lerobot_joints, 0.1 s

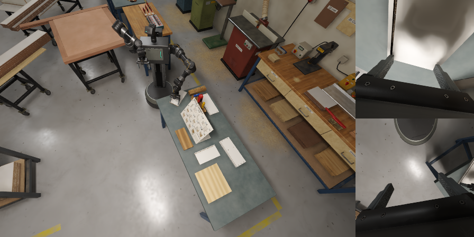R joints 158 11 -128 123 -35 46 -158, 372 -103 325, 0 0 -100, 0 100 0, 110. L joints 95 33 -113 85 -54 -3 119, 649 256 30, 30 -13 -95, 40 92 0, 98. Torso joints 649. Base. Camera 1715 241 1575, -48 3 -88, 0 100 4
{"right_j1.pos": 158.4, "right_j2.pos": 10.7, "right_j3.pos": -127.8, "right_j4.pos": 122.9, "right_j5.pos": -34.8, "right_j6.pos": 46.0, "right_j7.pos": -157.5, "right_grip.pos": 100, "left_j1.pos": 95.3, "left_j2.pos": 33.2, "left_j3.pos": -112.5, "left_j4.pos": 84.6, "left_j5.pos": -54.3, "left_j6.pos": -2.7, "left_j7.pos": 118.8, "left_grip.pos": 89, "t1.pos": 648.6, "forward.pos": 0.0, "left.pos": 0.0, "turn_left.pos": 0.0}

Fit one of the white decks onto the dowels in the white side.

{"right_j1.pos": 158.2, "right_j2.pos": 10.4, "right_j3.pos": -127.9, "right_j4.pos": 122.3, "right_j5.pos": -34.8, "right_j6.pos": 46.2, "right_j7.pos": -157.7, "right_grip.pos": 100, "left_j1.pos": 94.2, "left_j2.pos": 34.4, "left_j3.pos": -112.3, "left_j4.pos": 84.8, "left_j5.pos": -55.5, "left_j6.pos": -4.5, "left_j7.pos": 123.1, "left_grip.pos": 89, "t1.pos": 648.0, "forward.pos": 0.0, "left.pos": 0.0, "turn_left.pos": 0.0}
